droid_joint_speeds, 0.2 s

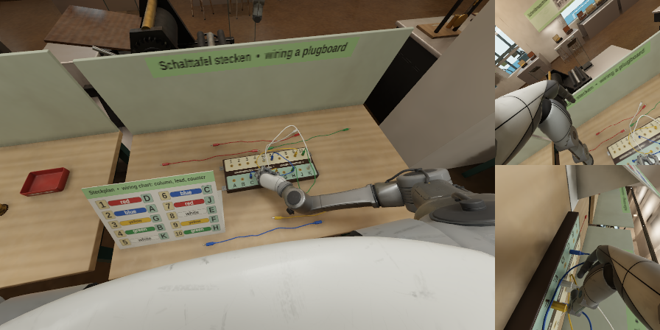R joints 24 49 -88 97 -60 -47 54, 502 -178 875, 80 -27 -54, 34 94 4, 14, tips 16 30 122, 17 74 124, 7 47 80, -11 44 71. L joints 117 32 -69 84 -98 94 -103, 553 -106 1473, 0 0 -100, -100 0 0, 73, tips 9 10 133, 16 -112 134, 6 -47 80, -11 -44 71. Torso joints 927. Base. Head -10 59. Camera 122 -15 1610, 50 -9 -86, -18 -98 0

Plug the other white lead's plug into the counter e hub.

[0.06, 0.25, -0.02, 0.72, 0.41, -0.25, -0.53, 0.87, 0.000, 0.000, 0.000, 0.003, -0.009, 0.000, 0.000, 0.000, 0.000, 0.000, 0.000, 0.000, 0.01, 0.00, 0.00, -0.01, 0.01, 0.01, -0.01, 0.29, 0.000, 0.000, 0.000, 0.000, 0.000, 0.000, 0.000, 0.000, 0.000, 0.000, 0.000, 0.000, -0.007, 0.000, 0.000, 0.00, 0.00, 0.00]
